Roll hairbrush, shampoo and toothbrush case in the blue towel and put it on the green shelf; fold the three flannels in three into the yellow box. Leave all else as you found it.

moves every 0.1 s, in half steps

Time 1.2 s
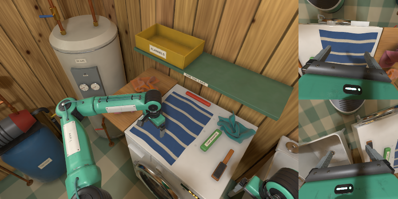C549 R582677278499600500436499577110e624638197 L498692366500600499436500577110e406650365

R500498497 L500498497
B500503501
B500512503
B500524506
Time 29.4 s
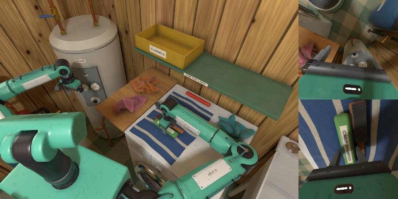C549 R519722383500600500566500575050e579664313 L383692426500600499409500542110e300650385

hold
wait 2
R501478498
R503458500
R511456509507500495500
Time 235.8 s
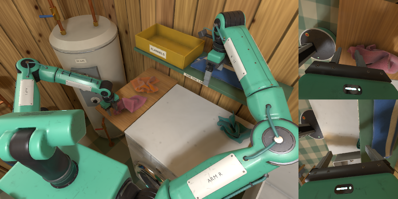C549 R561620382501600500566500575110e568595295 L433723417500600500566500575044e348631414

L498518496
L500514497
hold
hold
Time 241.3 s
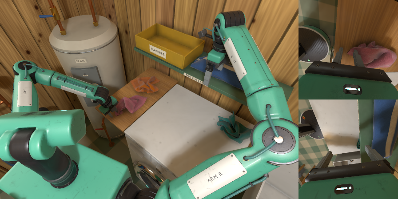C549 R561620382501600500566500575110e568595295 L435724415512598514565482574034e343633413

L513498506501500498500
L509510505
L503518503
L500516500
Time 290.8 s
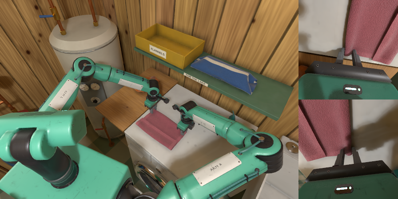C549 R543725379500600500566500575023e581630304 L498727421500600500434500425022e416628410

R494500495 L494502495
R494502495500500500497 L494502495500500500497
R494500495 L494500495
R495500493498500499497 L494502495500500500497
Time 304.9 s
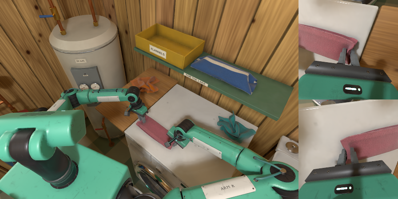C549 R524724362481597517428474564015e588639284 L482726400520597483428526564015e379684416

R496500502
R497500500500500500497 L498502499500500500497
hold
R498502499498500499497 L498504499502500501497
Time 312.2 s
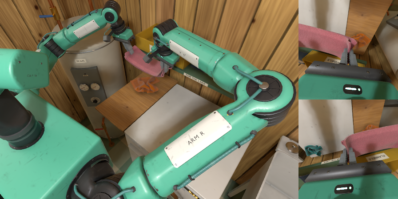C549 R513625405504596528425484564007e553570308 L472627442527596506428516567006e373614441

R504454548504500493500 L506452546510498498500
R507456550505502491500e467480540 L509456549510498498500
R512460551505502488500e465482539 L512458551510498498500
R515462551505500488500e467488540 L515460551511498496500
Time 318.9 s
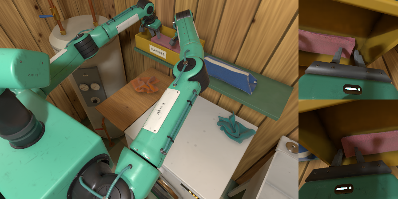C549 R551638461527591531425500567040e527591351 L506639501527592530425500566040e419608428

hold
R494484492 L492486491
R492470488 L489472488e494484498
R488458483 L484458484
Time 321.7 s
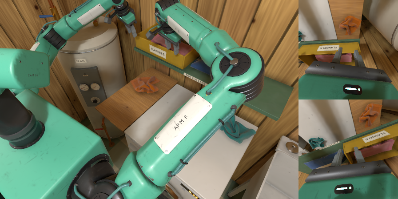C549 R523613422516595527437489577040e543565319 L474614463521595523443492582038e379602440

R464504421498520522500 L455498447496528515500e460472498
R474510431501522524500 L467508462497530513500e474486500
R485518443501524527500 L476520475498530512500e483504502
R494528448500526528500 L484536482499530510500
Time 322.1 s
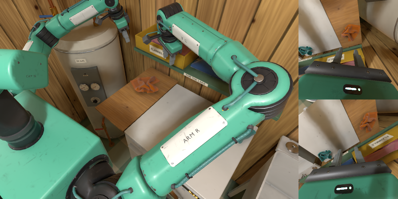C549 R517617406502597525456478587040e550566308 L466617454516597517466489593036e372599440

R498536449501524527500 L484546484501530508500
R498542449503524528500 L482556485501532508500
R498546446503524528500 L482564485501532508500
R501550449501524527500 L483572489501530508500
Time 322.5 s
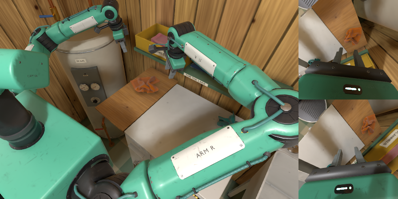C549 R517626395487595527478470593040e559574296 L462631452514598514490487599036e367606441

R506556453501524527500e532544449 L485578493499530510500
R509558455501524527500e530544445 L485580496498530509500
R509556455502524525500 L488580495499530507497
R509554458502524525500 L488578498501530508500
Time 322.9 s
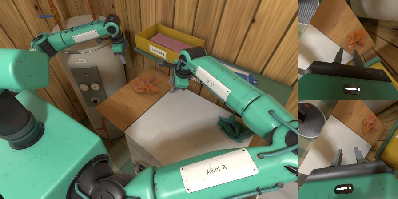C549 R519639386473591532502467594040e566583283 L460649451510599511513488598033e363614441

R509552461501524527500 L489576501501532508500e493530499
R511548465500522528500 L489572504499532507500e493526499
R511546468501520530500 L491568508501530506500e496528499
R511544471501520530500 L491568514501530506500e498530499
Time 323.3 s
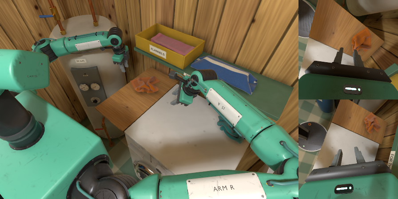C549 R522650379460583538525470592040e570595271 L458665453507599509537489592033e361621441

R514544470500520528500 L490570518499532504500e494530498
R513544472498518530500 L488570524499532504500e494526498
R512544473500518531500 L486572530500530503500
R513544475500520531500 L486572533500530503500
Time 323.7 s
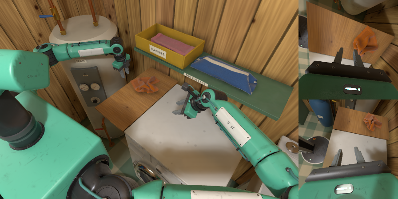C549 R525660373448573545545478587040e572605260 L455681458506600506558492581033e360627440

R513542475501520530500 L489570535499530504500
R512542476501518530500 L491568536501530506500
R509542476500518531500 L491566539502530504500
R508540478501514530500 L493566543499528504500
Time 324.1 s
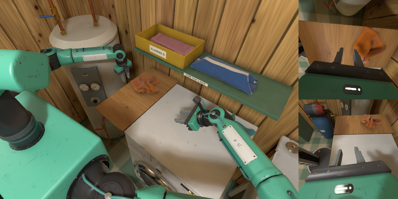C549 R528670368439559553560491579040e571614250 L453697467504600504576494565033e361633440

R507540480505510528500e495530478 L497566547497526503500
R505540481510506526500e496528483 L502564554497522503500
R504538483514504524500 L507558560497520503500
R504534483512504523500 L513554566499518502500
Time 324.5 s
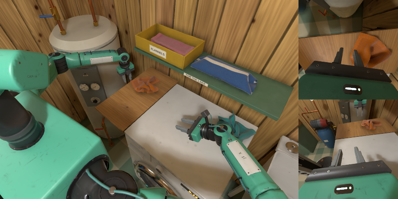C549 R530679364432542560565497576040e569621245 L454711480501600501586498552033e369638439

R503530484511504522500 L516548565500516503497
R501522490510502516500 L513534550500512503500
R499514494507502511500 L508520530500508500500
L503508515
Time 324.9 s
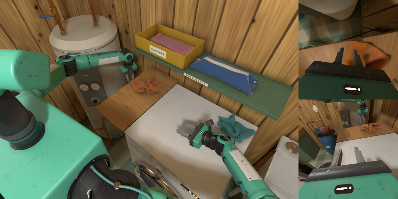C549 R531684362429531563566500575040e569627244 L457718489500600500590500544030e381642438

R495500496
hold
hold
R497498500
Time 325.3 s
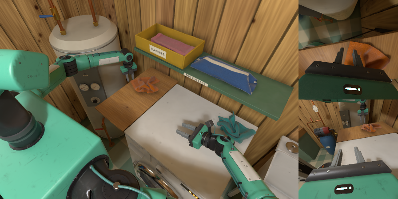C549 R531684362429531563566500575040e569627243 L457718490500600500590500544030e381642437

hold
hold
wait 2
R497498500 L497498500
R496498502 L497498503
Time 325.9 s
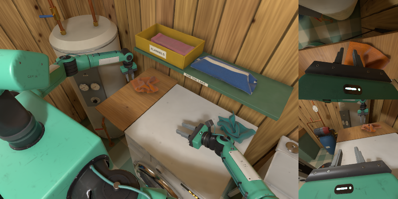C549 R531684362429531563566500575040e569627243 L457718490500600501590500544030e381642437

R496498502
hold
hold
L500502500
L503506505503502497500
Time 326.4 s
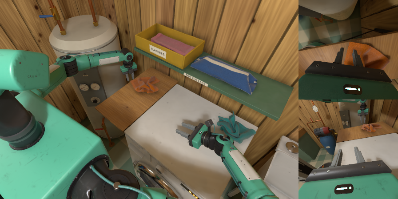C549 R530683362429531563566500575040e569627244 L457719490500600501590499544030e382643437

L506512508502504494500
L505514509501504493500
L505518507502504494500
L503518505502502494500e511504496
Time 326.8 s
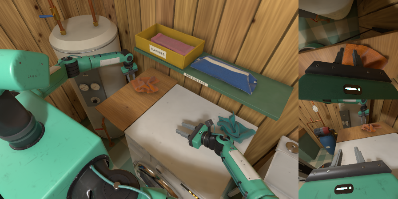C549 R530684362429531563566500575040e569627244 L459722492505600502591495542030e383645437

L500518503e514506496
L500516503
L501514498
L501508498
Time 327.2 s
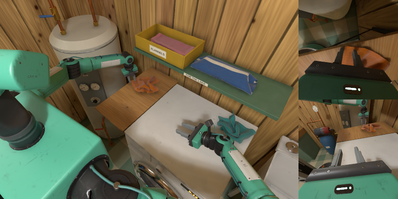C549 R530684362429531563566500575040e569627244 L459726493506600502591494542030e385646436

hold
hold
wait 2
L497500500
L497502500
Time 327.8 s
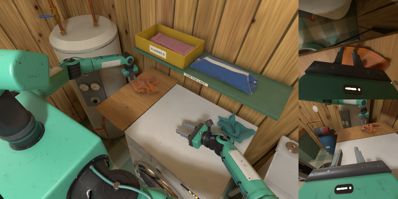C549 R530684362429531563566500575040e569627244 L460727493506600502591493542030e385646436

L497504497
L497506497
R497498500 L498506499500500500496
L500504500
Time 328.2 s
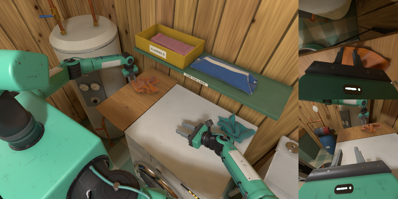C549 R530683362429531563566500575040e569627244 L460727493506600502591493541026e386646436

L500504500500500500495
L502504501
L502504501500500500495
L503504500
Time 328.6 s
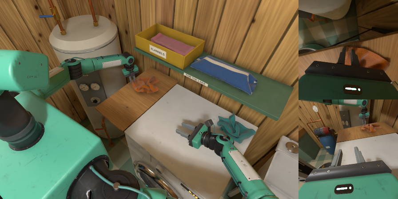C549 R530683362429531563566500575040e569627244 L460727494506600502591494542017e387646435

L501504498501500498495
L501504498
L500504500500502500497
L503504500
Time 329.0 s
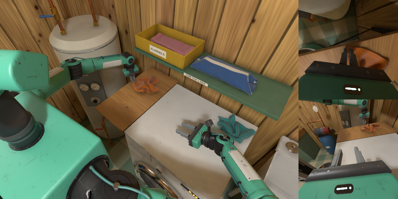C549 R530683362429531563566500575040e569627244 L461727494506600503591493541008e388647435

L503504500500500500497
L503504500
hold
hold
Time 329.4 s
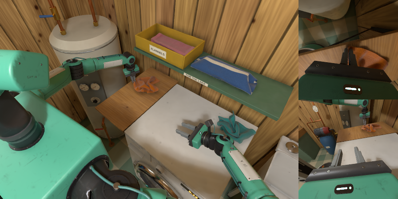C549 R530683362429531563566500575040e569627244 L462727494506600502591493541004e389647435

L498504499500500500497
hold
hold
L492490488500500500505
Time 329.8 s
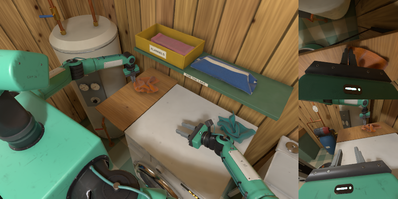C549 R530683362429531563566500575040e569627244 L462727494506600502591494541004e390647435

L486476476
L483460465501498498500
L482450456500496500500
L480450449499494502500
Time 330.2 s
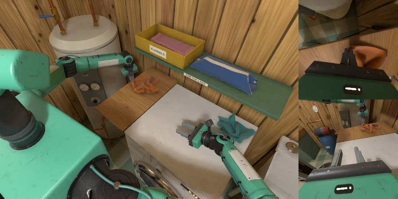C549 R530684362429531563566500575040e569627244 L460721489506600504590493542004e378643438

L482454446499492502500
L484456445499492502500
L486458444499492502500e469478506
L486458444497490503500
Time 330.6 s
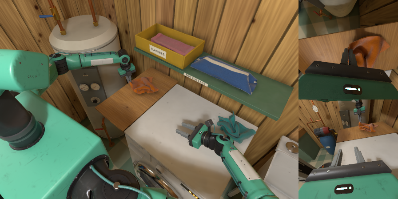C549 R530683362429531563566500575040e569627244 L456710475505600504588494548004e368639439

L488458443497490503500
L492454444499490502500
L494452448499490502500
L498448452497492503500
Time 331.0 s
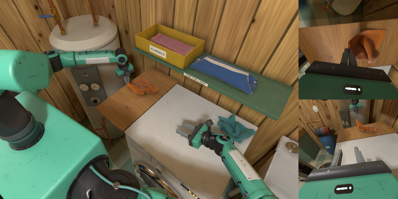C549 R530683362429531563566500575040e569627244 L455700463503600503584496555004e363635439

L501446454497492503500
L502444457499492502500
L502444457497492500500
L503442459497492500500e507476504
